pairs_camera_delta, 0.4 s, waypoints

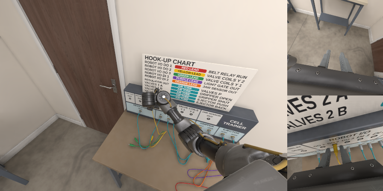R 70 73 826, 21 23 95, 94 22 -26, 30. L -625 612 181, -63 40 66, 37 -60 71, 30. Base. Head -21 40. Camera 1627, 0 -77 -64

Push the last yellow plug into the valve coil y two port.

R: position x=-8 y=+9 z=-56 rotation rx=-0.1 ry=-12.9 rz=-11.2 | L: position x=-1 y=+1 z=+0 | base forward=+0 left=+0 turn_left=+0.0
